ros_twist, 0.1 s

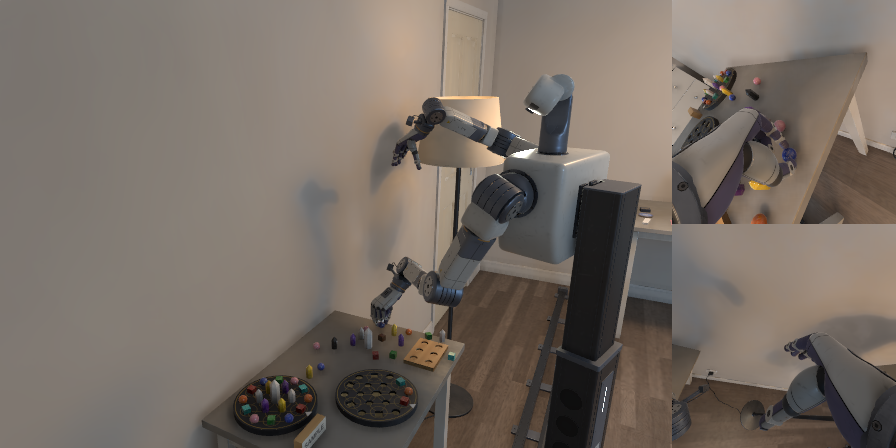R 605 -54 572, 0 0 -100, 100 0 0, 96, tips 15 -12 123, 21 106 124, 4 106 125, -13 107 122, -28 104 102. L 539 142 26, 0 0 -100, -29 -96 0, 8, tips 15 -30 124, 15 -62 125, 7 -44 70, -10 -40 62, -21 -39 56. Camera -529 1269 886, 72 -62 -30, -66 -75 -2

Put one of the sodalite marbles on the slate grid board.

right_twist: {linear: {x: 0.000, y: 0.000, z: 0.000}, angular: {x: 0.00, y: 0.00, z: 0.00}}
right_gripper: {position: 0.096}
right_thumb: {thumb_x: 0.000, thumb_y: 0.000, thumb_z: 0.000}
right_index: {index_x: 0.000, index_y: 0.000, index_z: 0.000}
right_middle: {middle_x: 0.000, middle_y: 0.000, middle_z: 0.000}
right_ring: {ring_x: 0.000, ring_y: 0.000, ring_z: 0.000}
right_little: {little_x: 0.000, little_y: 0.000, little_z: 0.000}
left_twist: {linear: {x: -0.013, y: 0.023, z: 0.133}, angular: {x: 0.00, y: 0.00, z: 0.00}}
left_gripper: {position: 0.000}
left_thumb: {thumb_x: 0.001, thumb_y: 0.017, thumb_z: 0.007}
left_index: {index_x: 0.002, index_y: -0.017, index_z: 0.013}
left_middle: {middle_x: 0.000, middle_y: -0.001, middle_z: -0.016}
left_ring: {ring_x: 0.001, ring_y: 0.001, ring_z: -0.016}
left_little: {little_x: 0.000, little_y: 0.000, little_z: 0.000}
